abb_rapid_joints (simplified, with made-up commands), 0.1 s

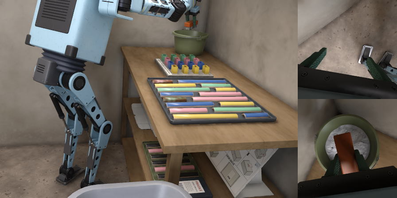R joints 99 25 -50 53 51 -87 22, 727 -301 1031, 39 -1 -92, -8 -100 -2, 39. L joints 40 27 -115 47 -161 16 -86, 143 322 378, 1 0 -100, 1 -100 0, 110. Torso joints 450. Base. Camera -1057 -1143 1287, 78 49 -39, 56 -83 7
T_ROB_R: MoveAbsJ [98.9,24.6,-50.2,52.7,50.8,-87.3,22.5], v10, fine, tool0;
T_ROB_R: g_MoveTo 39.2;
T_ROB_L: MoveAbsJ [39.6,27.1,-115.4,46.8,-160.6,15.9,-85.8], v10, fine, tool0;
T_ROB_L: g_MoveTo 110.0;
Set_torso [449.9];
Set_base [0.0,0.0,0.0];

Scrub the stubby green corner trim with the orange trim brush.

T_ROB_R: MoveAbsJ [97.4,24.5,-50.2,52.7,50.3,-85.8,22.5], v60, fine, tool0;
T_ROB_R: g_MoveTo 29.2;
T_ROB_L: MoveAbsJ [39.6,27.1,-115.5,46.8,-160.5,15.9,-85.8], v10, fine, tool0;
